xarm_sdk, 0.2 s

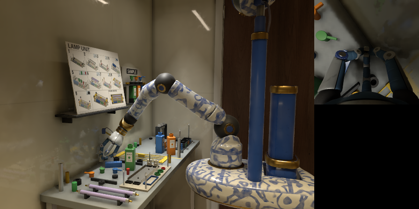R 680 41 43, 46 38 -80, 47 -87 -14, 8, tips 0 -13 145, 9 6 145, -10 6 145. Base. Camera -36 1140 430, 35 -93 -8, -94 -35 0
arm.set_servo_cartesian([679.9, 41.2, 42.9, -170.3, -35.3, 23.0])
arm.set_gripper_position(45)
arm.move_thumb(0.0, -12.7, 145.4)
arm.move_index(9.3, 5.8, 145.1)
arm.move_middle(-10.1, 6.0, 144.6)
base.move(0.0, 0.0, 0.0)

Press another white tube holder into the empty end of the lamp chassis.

arm.set_servo_cartesian([667.9, 45.2, 60.0, -173.5, -36.2, 27.7])
arm.set_gripper_position(0)
arm.move_thumb(0.0, -0.1, 138.7)
arm.move_index(-4.8, -6.0, 134.2)
arm.move_middle(3.1, -1.9, 136.1)
